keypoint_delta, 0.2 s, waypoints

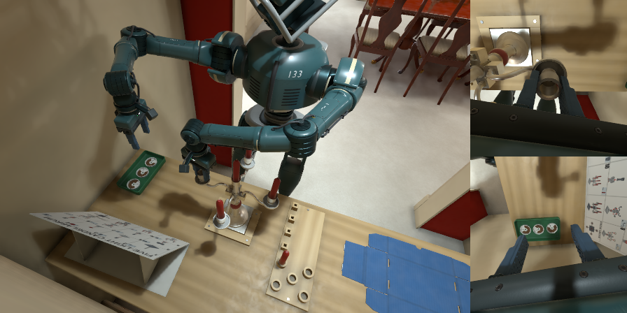R -302 600 580, 0 100 1, -22 1 -98, 66. L -107 727 523, 3 100 -2, -82 4 57, 30. Base. Camera 961, 1 77 64, 100 -1 0

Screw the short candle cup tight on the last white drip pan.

R498500501503500498503500498 L500500501492501506509500496 B500500500
